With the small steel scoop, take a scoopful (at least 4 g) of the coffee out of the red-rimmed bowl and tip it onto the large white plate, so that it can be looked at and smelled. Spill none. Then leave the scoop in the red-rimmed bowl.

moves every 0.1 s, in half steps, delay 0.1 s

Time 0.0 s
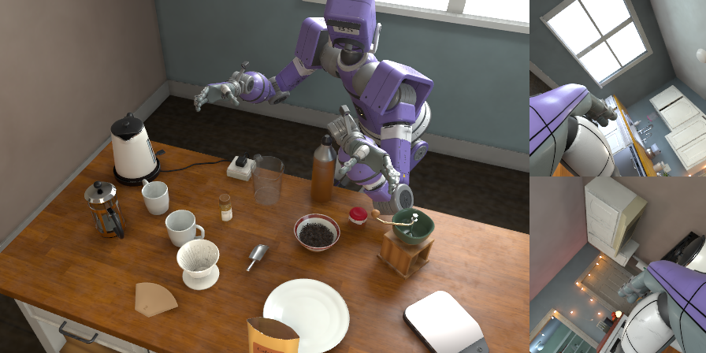C542 R458713578517488402402484485096t515488623i521606624m504606625r487607622e506767680 L556692467464495407407500536096t515512623i521394624m504394625r487393622e591757512

hold
R500492500 L500494500e458526535
R500478500e502484495 L500478500e391546592
R501466502e503474494 L501466502e357530629
R500466500e505468497 L501466502e358498638
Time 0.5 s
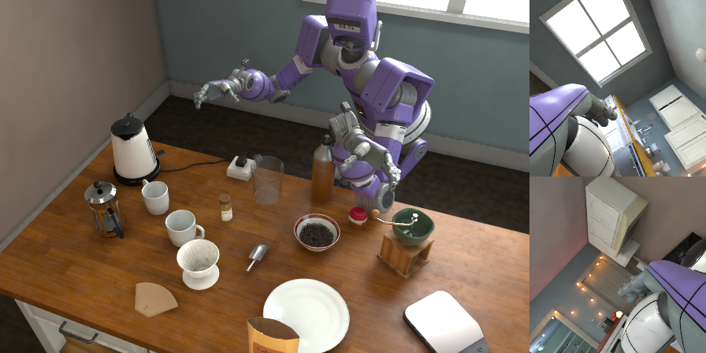C542 R458710578517488402402484485096t515488623i521606624m504606625r487607622e506766680 L556689467464495407407500536096t515512623i521394624m504394625r487393622e579761520

R500474500e503474498 L500476500e371476633
L497494499e400474607
R498502501 Le447486560
hold
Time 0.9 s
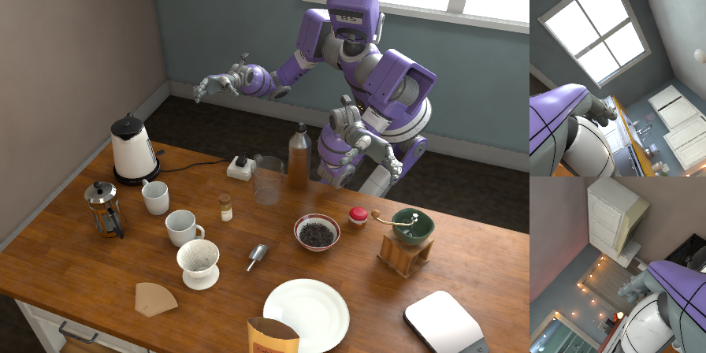C542 R458706578517488402402484485096t515488623i521606624m504606625r487607622e507761679 L556685467464495407407500536096t515512623i521394624m504394625r487393622e552758547

hold
L500500500500500500500
Lt500498501i500502501m500502500r500502500
L498502501t500493501i500507501m500508500r500508500
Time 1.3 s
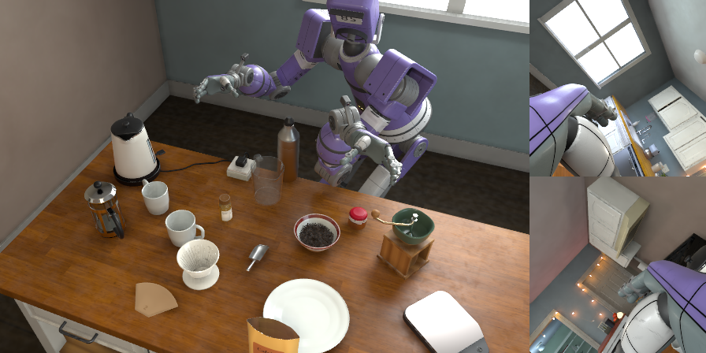C542 R458706578517488402402484485096t515488623i521606624m504606625r487607622e507761679 L556685467464495407407500536096t515512623i521394624m504394625r487393622e550758549

L497504499t500489501i500511501m500512500r500512500e510506494
Lt500488500i500513500m500512500r500512500e511506491
Lt500488500i500511500m500512500r500512500
Lt500488500i500512500m500512500r500512500
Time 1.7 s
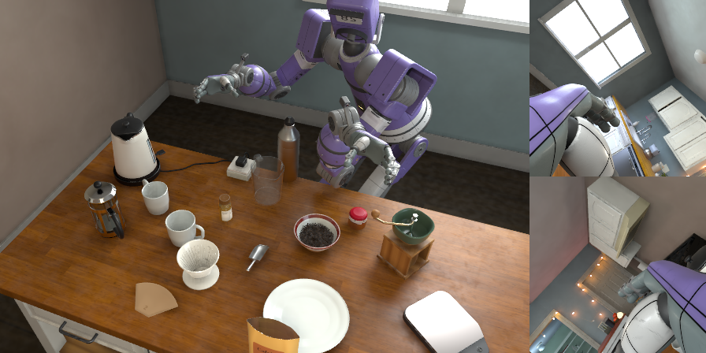C542 R458706578517488402402484485096t515488623i521606624m504606625r487607622e507761679 L555685467464495407407500536077t515500624i521408625m504407625r488406622e552759548

Lt500486500i500512500m500512500r500512500
Lt500487500i500512500m500512500r500512500
L498500501t500489500i500512500m500512500r500512500
L490498499501504497500t500491500i500512500m500512500r500512500
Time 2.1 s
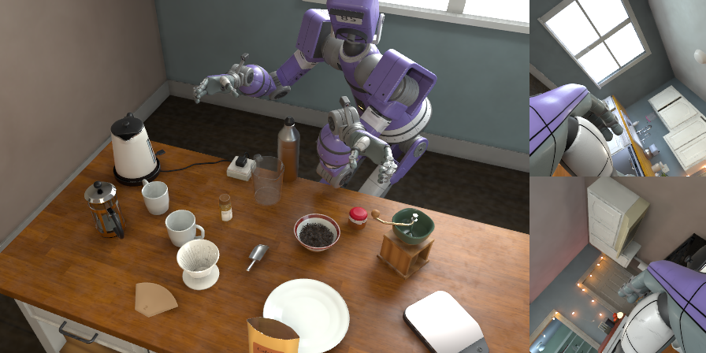C542 R458706578517488402402484485096t515488623i521606624m504606625r487607622e507761679 L555685467464495407407500536047t515484624i521422625m504421625r488421622e552759548

L478494494499508494500t500491500i500510500m500511500r500511500
L466490492497512490500t500492500m500505500r500505500
L453488490497518486500t500497500i500503500m500504500r500504500e509498483
L439486489495524482500t500497500e512498477
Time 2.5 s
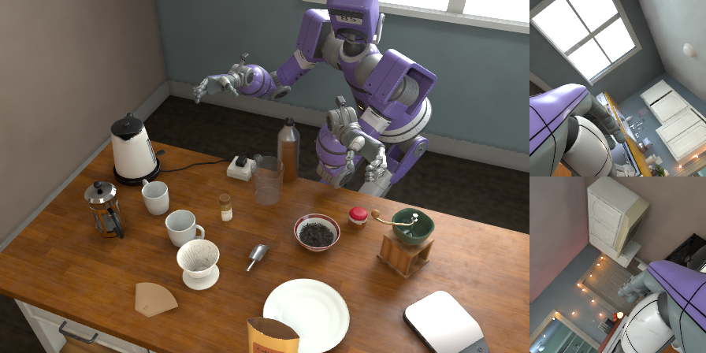C542 R458706578517488402402484485096t515488623i521606624m504606625r487607622e507761679 L549684466457496410410505542026t515474624i521434626m504433625r488433622e552758547

L425486490494528478500t500498499i500503499e511498475
L413486492492532474500t499500500i500501500e510496473
L406486496490534471500t500499500i500499500e513494470
L394490500488538467500i500499501
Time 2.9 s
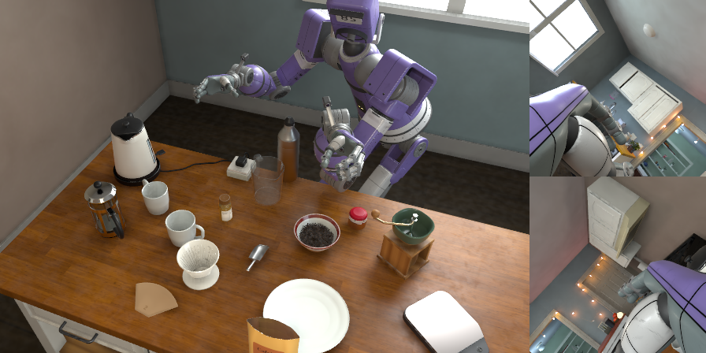C542 R458706578517488402402484485096t515488623i521606624m504606625r487607622e507761679 L531681464439501421423523560023t515473624i521436625m504435625r488434622e554757542

L390496505487542466500i500499500
L385504512487544461500
L383512521485546458500
L385522524483548459500
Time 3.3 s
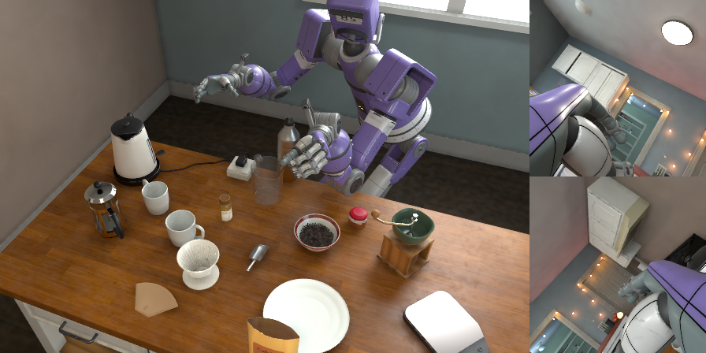C542 R458706578517488402402484485096t515488623i521606624m504606625r487607622e507761679 L506681467420515442454546576023t515472624i521435625m504435625r488434622e557755534

L390532528483550459500e525484458
L396544532482550457500e525482458
L409550534483548459500e530480455
L419560535484550461500e532476452
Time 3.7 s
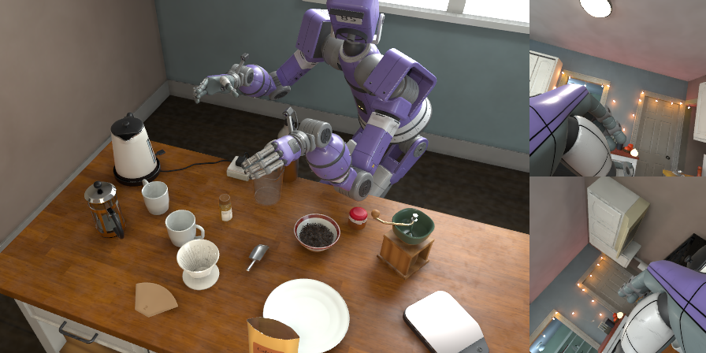C542 R458706578517488402402484485096t515488623i521606624m504606625r487607622e507761679 L482690474412537470500564577023t515472624i521434625m504435625r488434622e562752526

L428564539487552461500e529472454
L430566547490554462500e523464455
L433564556490554462500e514454455
L441566566492554461500e504446459
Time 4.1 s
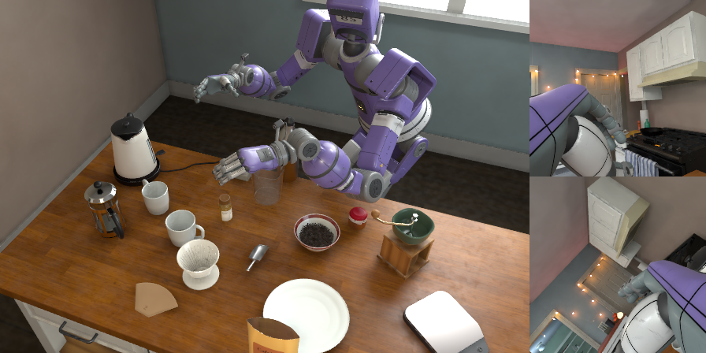C542 R458706578517488402402484485096t515488623i521606624m504606625r487607622e507761679 L467705484420560498545564562023t515472624i521434625m504435625r488434622e568746516

L449568568492554458500e500436459
L466568558492552458500e496432461
L484568544487548461500e498432464
L496562530478542464500e499434470
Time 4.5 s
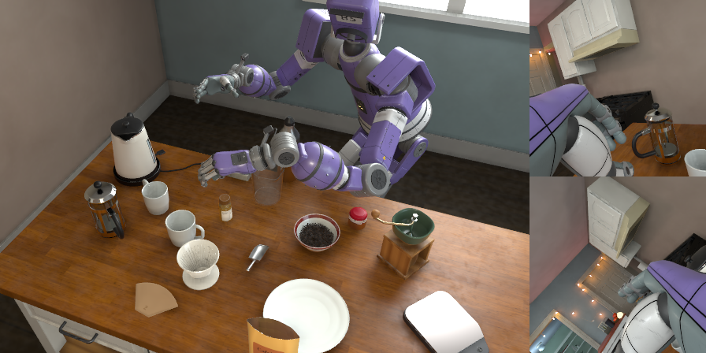C542 R458706578517488402402484485096t515488623i521606624m504606625r487607622e507761679 L458721498446582520582547533023t515472624i521434625m504435625r488434622e568733507

L504554516467538470500e500438475
L511552503462536473500e500442479
L519552489460534474500e502446483
L525548479463530475500e504450486
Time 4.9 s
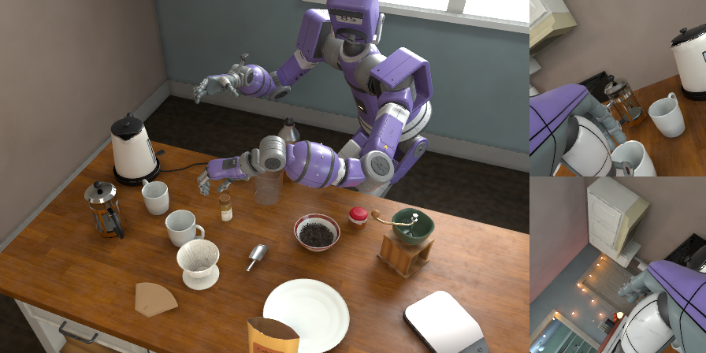C542 R458706578517488402402484485096t515488623i521606624m504606625r487607622e507761679 L461733500470595509595531499023t515472624i521434625m504435625r488434622e568720502

L531546469466528476500e507456489
L535540460468524479500e509456488
L536532454473520481500e513460490
L540528452477520483500e511464491
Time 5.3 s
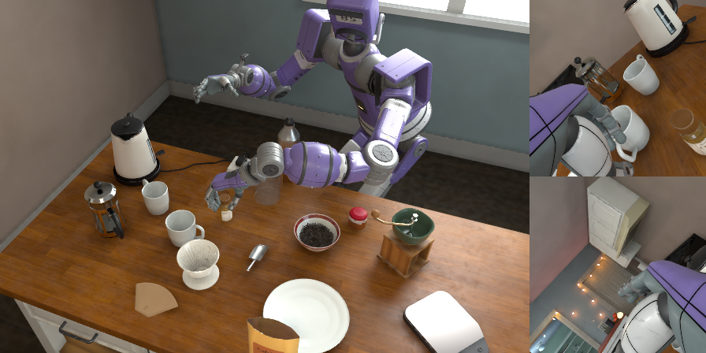C542 R458706578517488402402484485096t515488623i521606624m504606625r487607622e507761679 L468743492486598489596511474023t515472624i521434625m504435625r488434622e569710499

L540524449479518484500e517466493
L540520452482514485500e510472494
L537516456483512487500e513474495
L533510461487510489500e514476497
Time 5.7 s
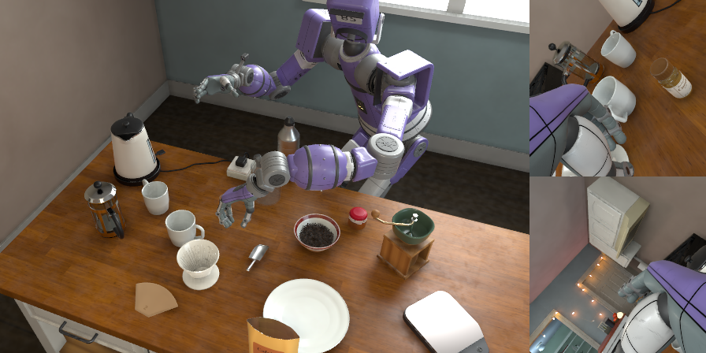C542 R458706578517488402402484485096t515488623i521606624m504606625r487607622e507761679 L477748481495597475592495462023t515472624i521434625m504435625r488434622e572703497

L530508464491508492500e507482496
L526506469492506493500e510486497
L520506475494504494500e506490499
L515504482495502496500e503494498
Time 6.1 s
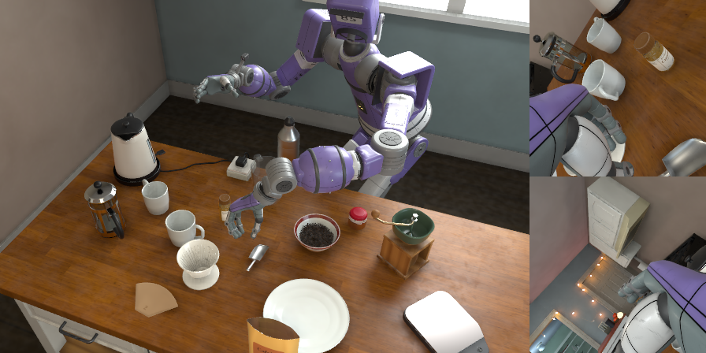C542 R458706578517488402402484485096t515488623i521606624m504606625r487607622e507761679 L484750473499595468590487458023t515472624i521434625m504435625r488434622e574698496

L508502491496502498500e502494499
hold
hold
hold
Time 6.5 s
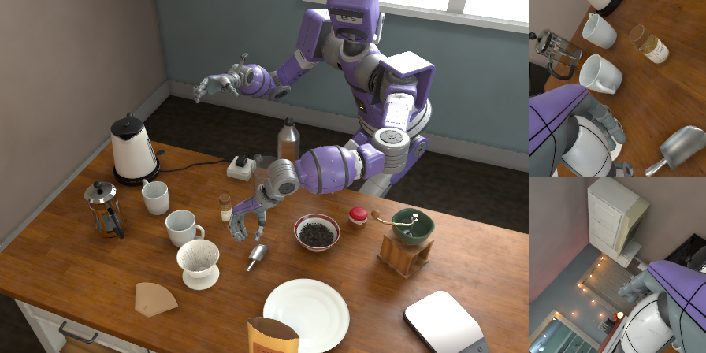C542 R458706578517488402402484485096t515488623i521606624m504606625r487607622e507760679 L485750471500594467589484457023t515472624i521434625m504435625r488434622e575697496

L500500500
Rt500501500i500499500m500499500r500499500
R503500498503498501500t500506501i500494501m500493500r500493500
R508498498504496502500t500511501i500489501m500488500r500488500
R514496497508494507500t500515501i500486501m500488500r500488500
R524494493515490510500t500513500i500488500m500488500r500488500
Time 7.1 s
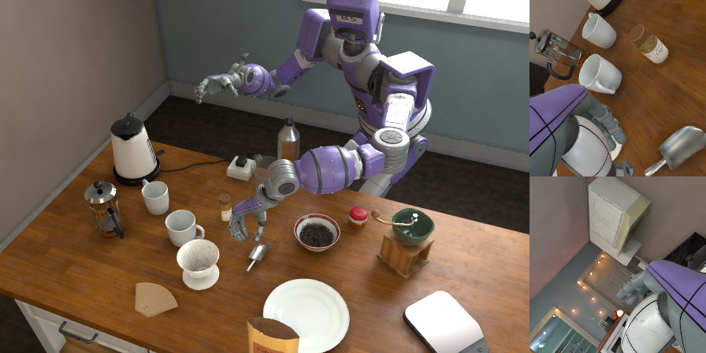C542 R459706578518490402403483484091t515494624i521599625m504600625r488600622e506759680 L485750471500594467589484457023t515472624i521434625m504435625r488434622e575697496

R532492491521484513500t500512500i500489500m500488500r500488500
R538490490525482516500t500503500i500499500m500499500r500493500
R540490489527482515500t500512500i500493500m500496500r500494500
R541490488528480516500t500503500i500497500m500497500r500498500
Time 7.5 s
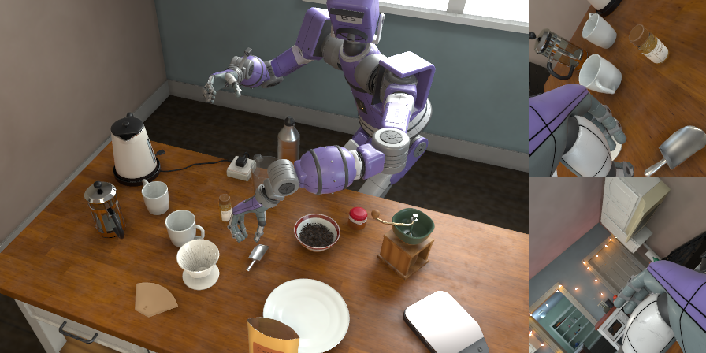C542 R466705576528506404407477471063t515508624i521586626m504587625r488586622e499750686 L485750471500594467589484457023t515472624i521434625m504435625r488434622e575697496

R541490488528480516500t500507500m500497500r500498500
R541490488528482516500t500498500
R541490488526482517500m500498500
R540490486526480517500
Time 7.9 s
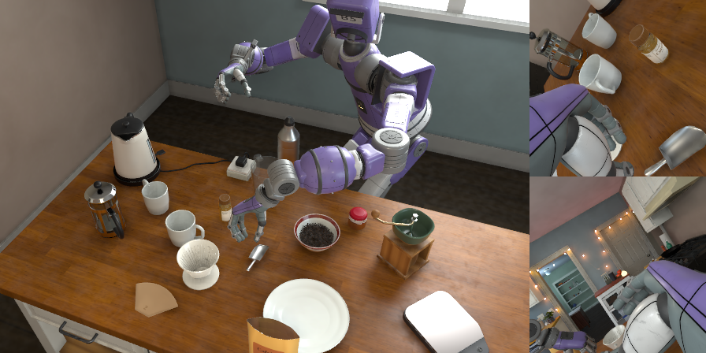C542 R476703573539530413415474453055t515514624i521583626m504585625r488583622e489737689 L485750471500594467589484457023t515472624i521434625m504435625r488434622e575697496

R540490486527480515500
R543492487527480515500
R543494487526480517500
R542494485526480517500
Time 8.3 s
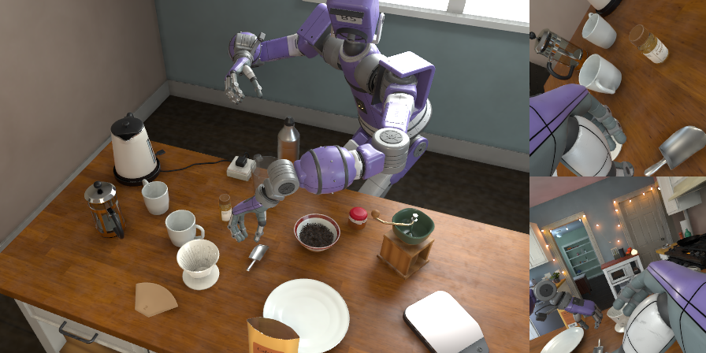C542 R485702571546551427427476436056t515512624i521583626m504583625r488583622e482728683 L485750471500594467589484457023t515472624i521434625m504435625r488434622e575697496

R544496484528480516500
R544500484528482516500
R544502484526482517500
R544504484525480516500
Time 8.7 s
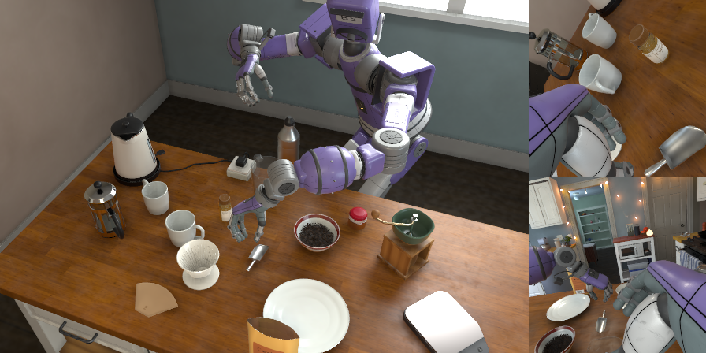C542 R495703569548570447440482422056t515512624i521583626m504583625r488583622e475720672 L485750471500594467589484457023t515472624i521434625m504435625r488434622e575697496

R544504484525480516500
R545504486528482516500
R540504486525482516500
R534504487521484513500
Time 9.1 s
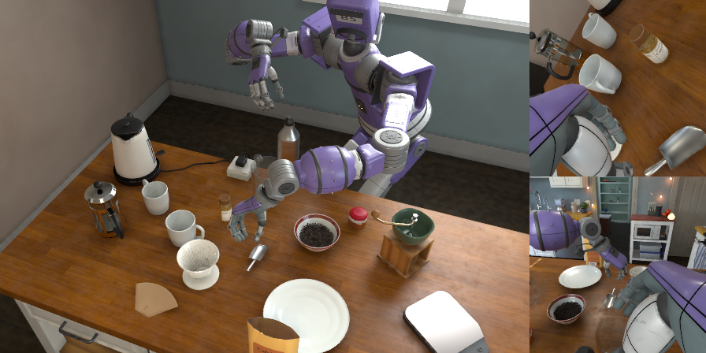C542 R505704566544584469454492412056t515512624i521583626m504583625r488583622e471712659 L485750471500594467589484457023t515472624i521434625m504435625r488434622e575697496

R527502491515488510500
R518502495508494507500
R508502498504498502500
R502500499
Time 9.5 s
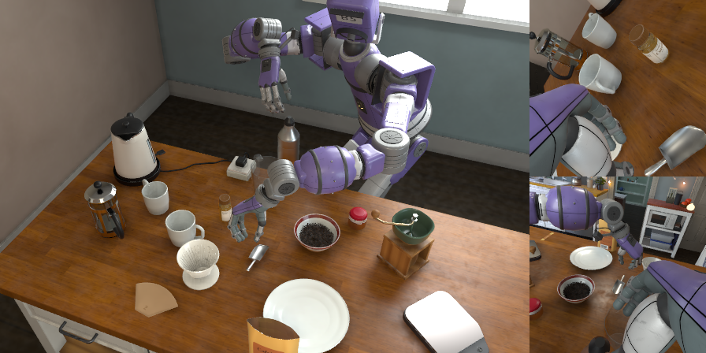C542 R510705565539590483462499407056t515512624i521583626m504583625r488583622e470706650 L485750471500594467589484457023t515472624i521434625m504435625r488434622e575697496

R500498500500500500500
hold
R500500500
R502506499
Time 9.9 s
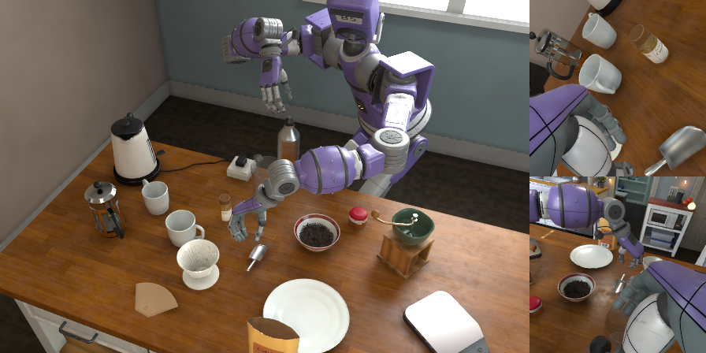C542 R511705565539591484463500407056t515512624i521583626m504583625r488583622e470705649 L485750471500594467589484457023t515472624i521434625m504435625r488434622e575697496

R503514498
R505526497
R509540495
R509548495
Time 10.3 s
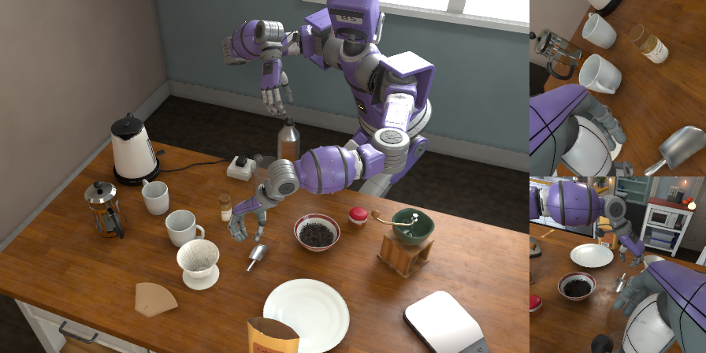C542 R511708564539591484463500407056t515512624i521583626m504583625r488583622e470707650 L485750471500594467589484457023t515472624i521434625m504435625r488434622e575697496

R510550494
R509546495
R507536496
R505528497
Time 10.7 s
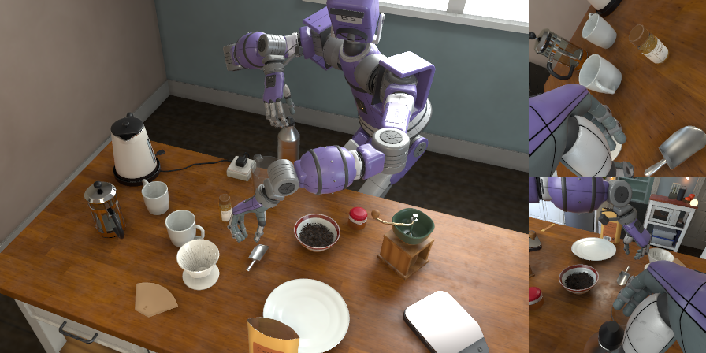C542 R514718563539591484463500407056t515512624i521583626m504583625r488583622e471714651 L485750471500594467589484457023t515472624i521434625m504435625r488434622e575697496

R503518498
R503510501
hold
hold
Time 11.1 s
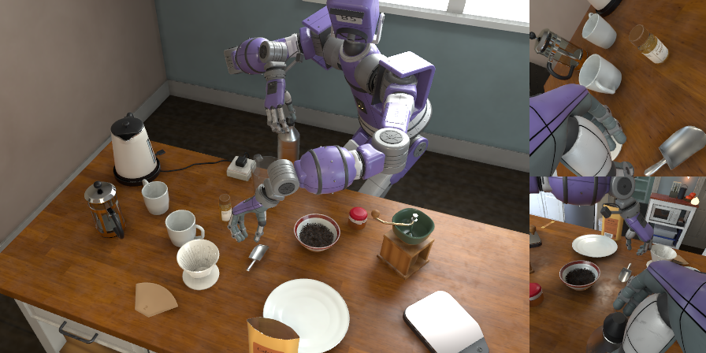C542 R514723563539591484463500407056t515512624i521583626m504583625r488583622e472716651 L485750471500594467589484457023t515472624i521434625m504435625r488434622e575697496

R499496498t500501500i500499500m500499500r500499500
R499492498t500505500i500495500m500495500r500495500
hold
Ri500495500m500495500r500495500
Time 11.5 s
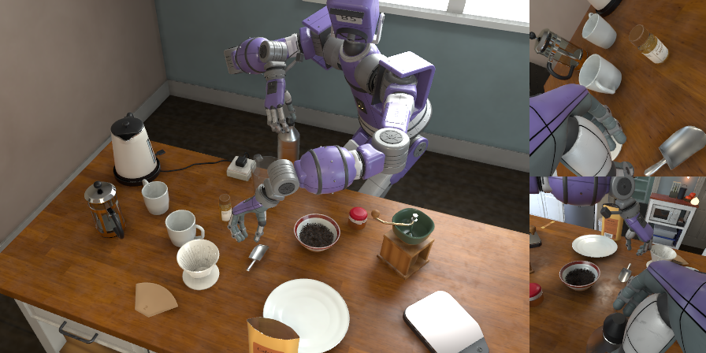C542 R514722563539591484463500407054t515513624i521581626m504582625r488582622e472716651 L485750471500594467589484457023t515472624i521434625m504435625r488434622e575697496

Rt500504500i500495500m500495500r500495500
Rt500504500i500495500m500495500r500495500
Rt500504500i500494500m500495500r500495500
Rt500504500i500494500m500495500r500495500
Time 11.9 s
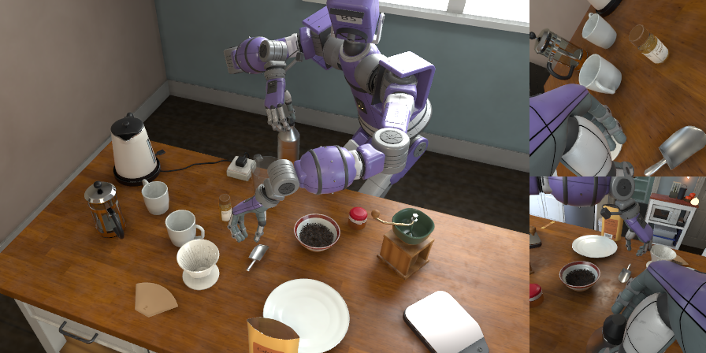C542 R514722563539591484463500407042t515518625i521575626m504575625r488575622e472716651 L485750471500594467589484457023t515472624i521434625m504435625r488434622e575697496

Rt500504500i500494500m500495500r500495500
Rt500504500i500494500m500495500r500495500
Rt500505500i500494500m500495500r500495500
Rt500505500i500494500m500495500r500495500
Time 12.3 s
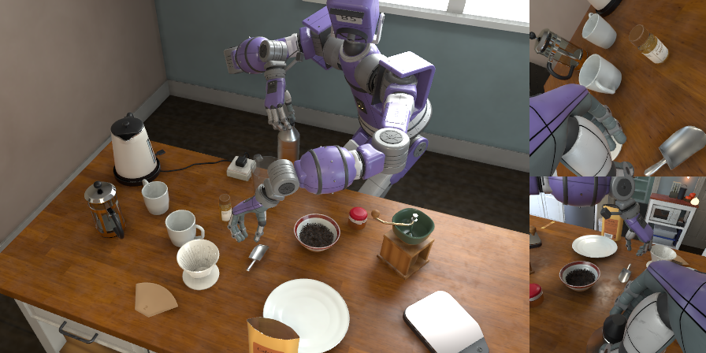C542 R514722563539591484463500407031t515523625i521568626m504569625r488569622e472716651 L485750471500594467589484457023t515472624i521434625m504435625r488434622e575697496

Rt499500500i500499500m500495500r500495500
Rt500506498i500495498m500498499r500493500
R500498500t501519495i500489497m500496498
R500494500t503530490i499484495m500494497
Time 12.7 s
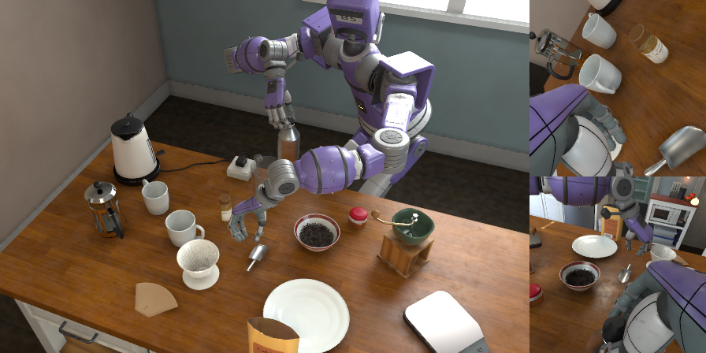C542 R514722563539591484463500407027t515523625i521565626m504565626r488563622e472716651 L485750471500594467589484457023t515472624i521434625m504435625r488434622e575697496

R500488500m500493497
R500486500t504529489i499482493m500491496
R500490500t504529490i499481493m501490496
R500494500
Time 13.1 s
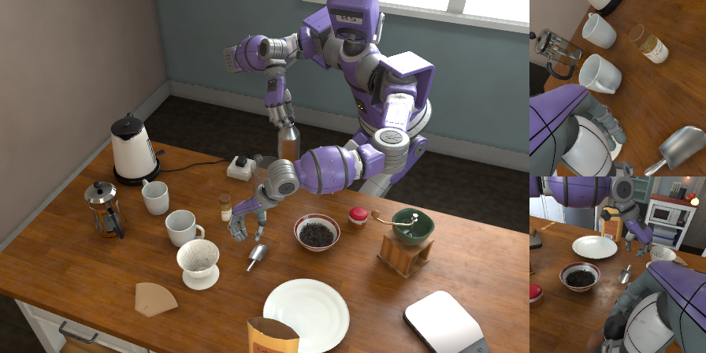C542 R514720563539591484463500407024t515527624i521565626m503566625r488559622e472715650 L485750471500594467589484457023t515472624i521434625m504435625r488434622e575697496

hold
hold
hold
R503498498
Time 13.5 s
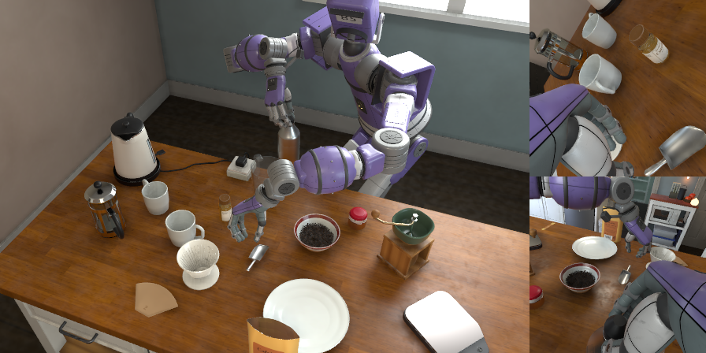C542 R514720563539591484463500407024t515527624i521565626m504566625r488559622e472714650 L485750471500594467589484457023t515472624i521434625m504435625r488434622e575697496

R509498492
R516496484
R524494477
R533494470
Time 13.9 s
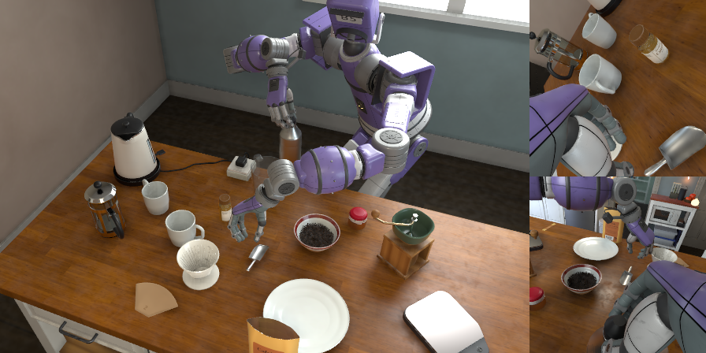C542 R516719561539591484463500407024t515527624i521565626m504566625r488559622e472714647 L485750471500594467589484457023t515472624i521434625m504435625r488434622e575697496

R539496464
R544496461
R548498459
R547498457
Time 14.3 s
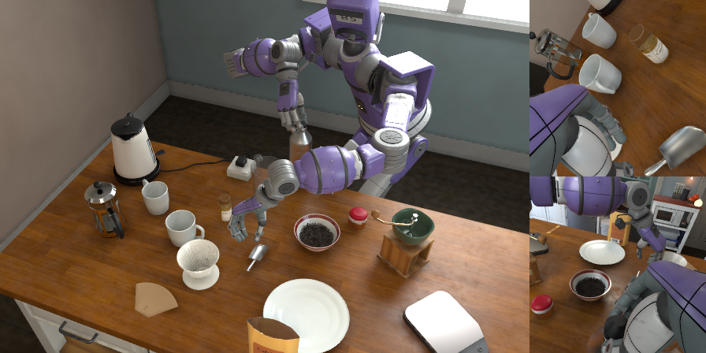C542 R525719553539591484463500407024t515527624i521565626m504566625r488559622e473712636 L485750471500594467589484457023t515472624i521434625m504435625r488434622e575697496

R545500458
R543500462
R540502466
R532504471
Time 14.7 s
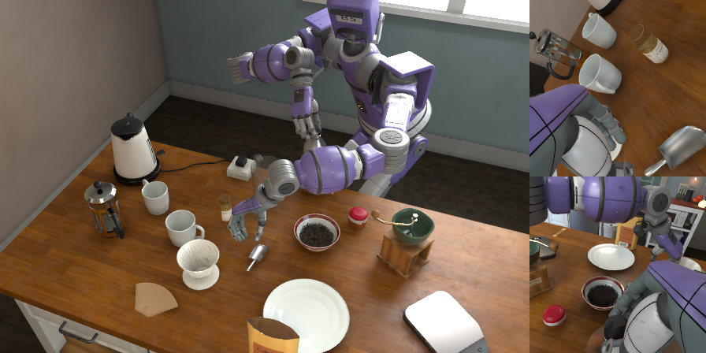C542 R535719544539591484463500407024t515527624i521565626m504566625r488559622e477710623 L485750471500594467589484457023t515472624i521434625m504435625r488434622e575697496

R522506478
R514508488
R507508496
R502508499
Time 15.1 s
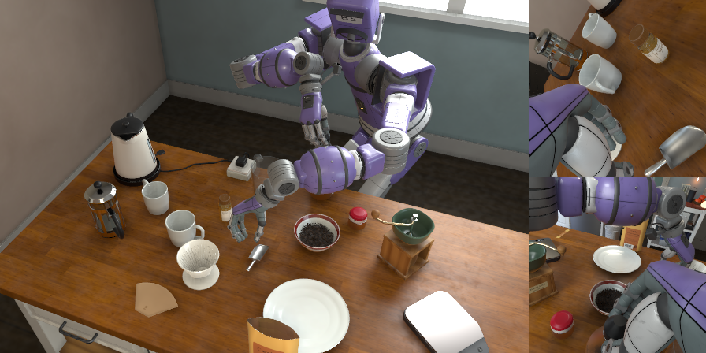C542 R540720539539591484463500407024t515527624i521565626m504566625r488559622e480709617 L485750471500594467589484457023t515472624i521434625m504435625r488434622e575697496

R500506500
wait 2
Rt504522493i500485495m500492497
R498496501t501508498i500495498m500497499
R497488502t500499500i500501500m500501500r500501500
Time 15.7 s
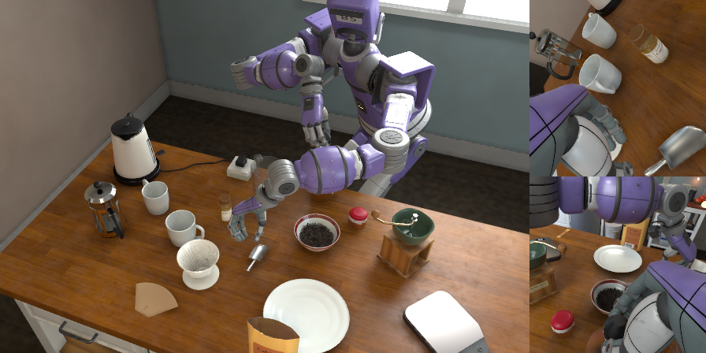C542 R541722539539591484463500407024t515526624i521565626m504566625r488559622e480710617 L485750471500594467589484457023t515472624i521434625m504435625r488434622e575697496

R495474503i499501500m500502500r500502500
R491456505t500499500i499502500m500502500r500503500
R485438506t500498500i500502500m500502500r500503500
R475442517t500495500i500506500m500505500r500509500
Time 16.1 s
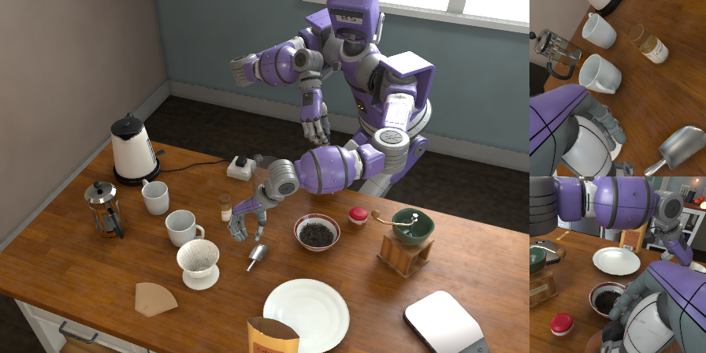C542 R539716540539591484463499407027t515525624i521566626m504568626r488561622e480707617 L485750471500594467589484457023t515472624i521434625m504435625r488434622e575697496

R461450529t500491500i500511500m500510500r500515500 L500502500
R447466544t500487500i500515500m500514500r500520500 L501512497
R433480556t500489500i500512500m500512500 L502524495
R424490564r500509500 L502544492
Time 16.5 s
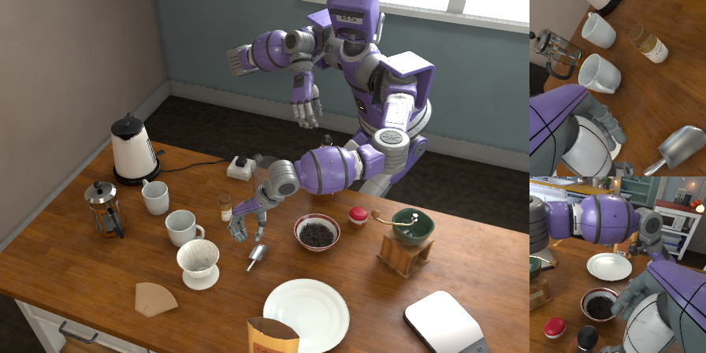C542 R531705546539591484462499407046t515517624i521577626m504578626r488576622e476701624 L486751471500594467589484457023t515472624i521434625m504435625r488434622e575698496

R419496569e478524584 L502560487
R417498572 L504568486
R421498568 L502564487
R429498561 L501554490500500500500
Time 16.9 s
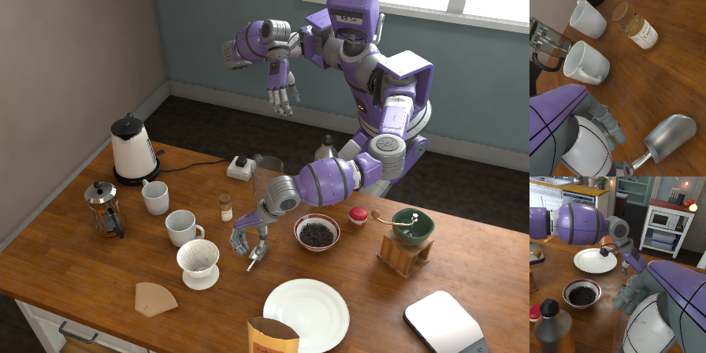C542 R514704561539590483462499407060t515510624i521584626m504585626r488584622e471706643 L486763469500594467589484457023t515472624i521434625m504435625r488434622e574703497

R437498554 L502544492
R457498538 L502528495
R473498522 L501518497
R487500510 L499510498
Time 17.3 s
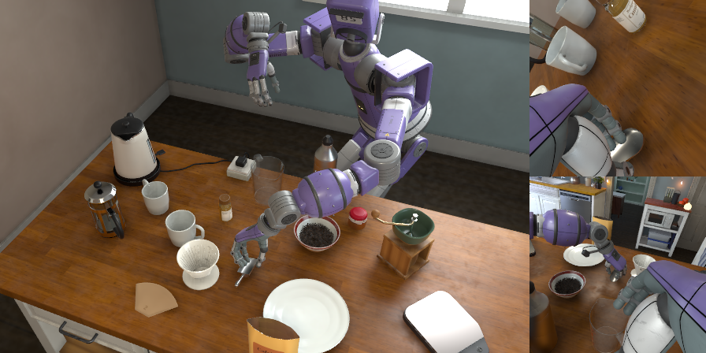C542 R501703572539590483463499407060t515509624i521584626m504585626r488584622e471709657 L486773467501594467589484457023t515472624i521434625m504435625r488434622e573708498

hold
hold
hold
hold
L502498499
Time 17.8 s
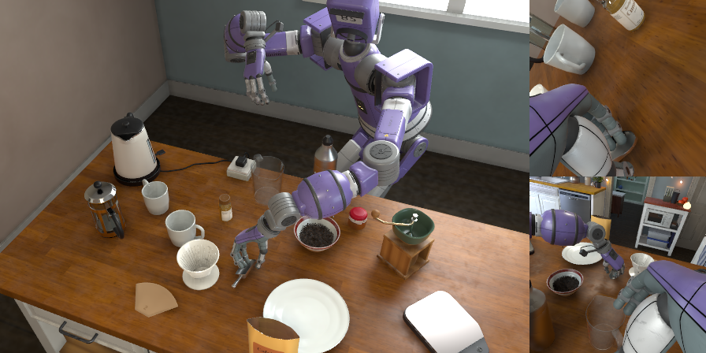C542 R499703574539591484462500407060t515509624i521584626m504585626r488584622e471709659 L486773467500594467589485457022t515472624i521436625m504435625r488434622e572709498

L502490496i500498501
L502478495e501482497
L498470492498500501500
L493472483496498505500i500501500
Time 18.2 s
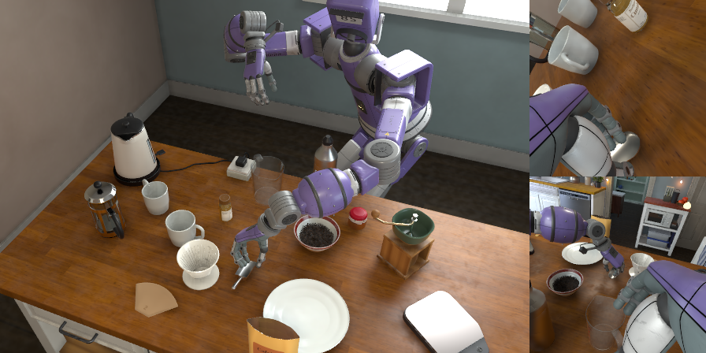C542 R499703573539591484463500407060t515509624i521584626m504585626r488584622e471709659 L486770466500594466589484457023t515472624i521434626m504435625r488434622e572707497

L489480472495496507500
L485486462494496510500
L483494462494496510500
L487498468495496507500
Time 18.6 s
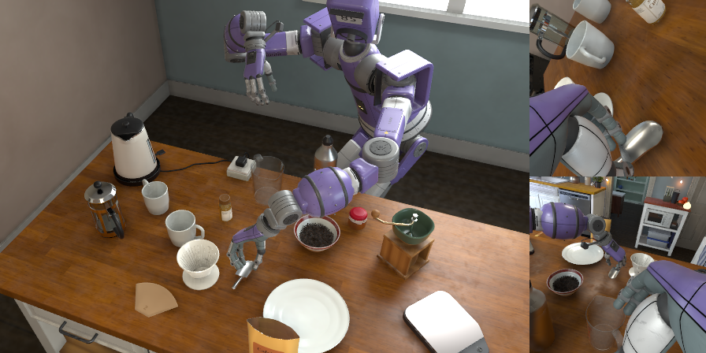C542 R499703573539591484462500407060t515509624i521584626m504585626r488584622e471709659 L484766459496593463591488460022t515472624i521435626m504435625r488434622e571706498

L491500480496498505500
L496500489
hold
hold
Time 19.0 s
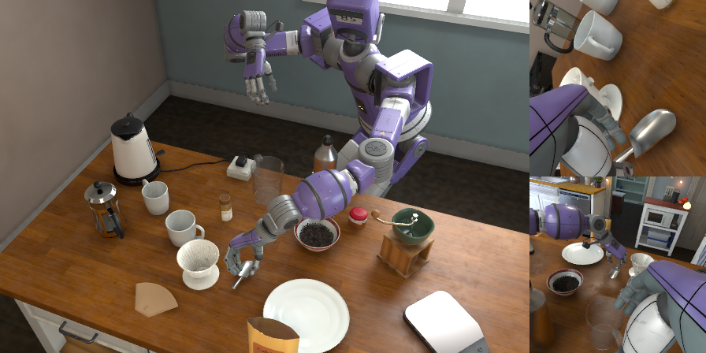C542 R499703573539591484463500407060t515509624i521584626m504585626r488584622e471709659 L482766455493592461592490461022t515472624i521435626m504435625r488434622e568708499

hold
L499502498
L497506495498502501500
L492512491498506501500
L490516487498508501500
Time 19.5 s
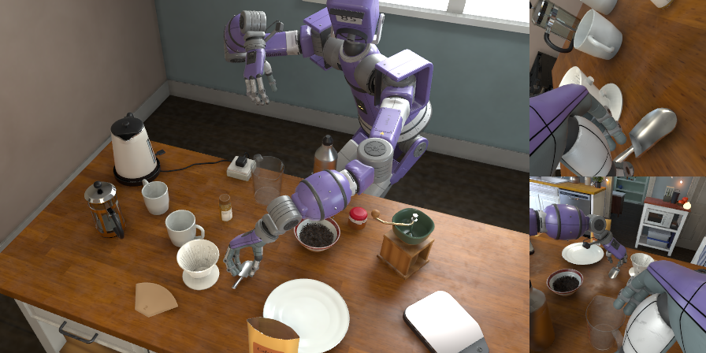C542 R499703573539591484463500407060t515509624i521584626m504585626r488584622e471709659 L482767455493592460591490461022t515472624i521435626m504435625r488434622e567708499

L490518487497506499500
L490520490497506499500
L490520494
L492520498
